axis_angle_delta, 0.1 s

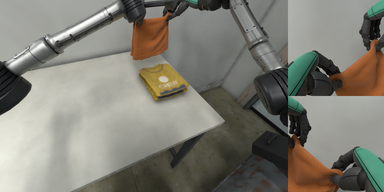R 775 -153 255, 37 45 -81, 62 53 57, 4, tips 15 45 124, 22 62 127, 4 66 125, -13 57 121, -27 59 109. L 726 -30 255, 57 -8 -82, -82 -1 -57, 5, tips 15 -43 124, 22 -62 127, 4 -64 125, -12 -56 122, -28 -58 109. Base. Head -4 36. Camera 176 -6 421, 67 -6 -74, -7 -100 1

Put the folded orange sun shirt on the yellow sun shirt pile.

right position: -0.4 -0.2 -0.8; gripper: 0.0; thumb: 0.2 2.0 -0.9; index: -0.2 -1.5 -0.5; middle: 0.0 -0.4 -0.2; ring: 0.0 0.0 0.0; little: 0.0 0.0 0.0
left position: -0.4 -0.1 -0.9; rotation: 0.70 -0.53 -0.47 0.1; gripper: 0.0; thumb: 0.2 -2.0 -0.9; index: -0.1 1.6 -0.6; middle: 0.0 0.3 -0.1; ring: 0.0 0.0 0.0; little: 0.0 -0.1 0.0
base: 0.0 0.0 0.0
